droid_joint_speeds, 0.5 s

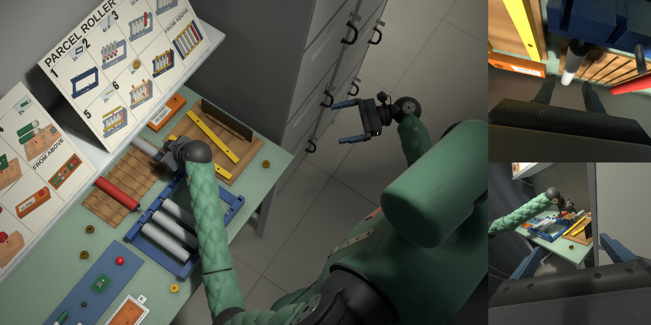R joints -24 -1 39 123 -87 86 -75, 422 -386 197, 64 75 -19, 76 -65 -2, 110. L joints 16 7 -36 94 -15 -71 -135, 797 13 75, 68 8 -73, -11 99 1, 50. Torso joints 934. Base. Camera 129 505 1742, 25 -35 -90, -75 -66 5

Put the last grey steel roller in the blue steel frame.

[0.00, 0.00, 0.00, 0.00, 0.00, 0.00, 0.00, 0.00, 0.06, 0.00, 0.00, -0.17, 0.03, 0.15, 0.02, 0.54, 0.000, 0.000, 0.000, 0.000]
